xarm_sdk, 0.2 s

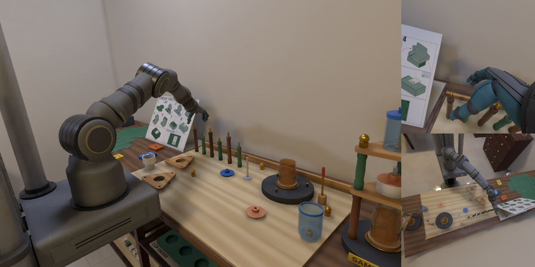R 657 327 188, 12 51 -85, 97 -23 0, 72, tips 13 -3 105, 18 81 105, 3 82 105. Base. Camera -94 -618 492, 60 74 -30, 76 -65 -8
arm.set_servo_cartesian([656.5, 327.0, 188.1, 179.9, -31.5, 76.5])
arm.set_gripper_position(758)
arm.move_thumb(13.0, -3.1, 104.7)
arm.move_index(18.0, 81.0, 105.3)
arm.move_middle(3.0, 81.8, 105.3)
base.move(0.0, 0.0, 0.0)

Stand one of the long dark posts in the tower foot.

arm.set_servo_cartesian([661.9, 344.0, 167.8, 179.9, -31.5, 76.5])
arm.set_gripper_position(526)
arm.move_thumb(13.0, 8.7, 104.6)
arm.move_index(18.0, 68.8, 105.3)
arm.move_middle(3.0, 69.5, 105.3)
base.move(0.0, 0.1, 0.0)
